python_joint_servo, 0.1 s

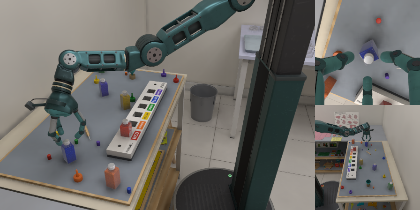R joints -18 56 41 37 -70 121, 648 256 116, 3 8 -100, -32 -94 -9, 53, tips 0 -35 152, 30 17 152, -30 18 152. Torso joints 674. Base. Camera 350 1000 706, 0 -84 -54, -100 1 -1
arm.servo_j([-0.306, 0.969, 0.715, 0.651, -1.230, 2.120])
arm.gripper.move(0.053)
arm.move_thumb(0.000, -0.035, 0.152)
arm.move_index(0.030, 0.017, 0.152)
arm.move_middle(-0.030, 0.018, 0.152)
torso.move(0.674)
base.move(0.000, 0.000, 0.000)

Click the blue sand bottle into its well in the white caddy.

arm.servo_j([-0.309, 0.979, 0.612, 0.667, -1.146, 2.073])
arm.gripper.move(0.048)
arm.move_thumb(0.000, -0.031, 0.151)
arm.move_index(0.025, 0.015, 0.151)
arm.move_middle(-0.025, 0.015, 0.151)
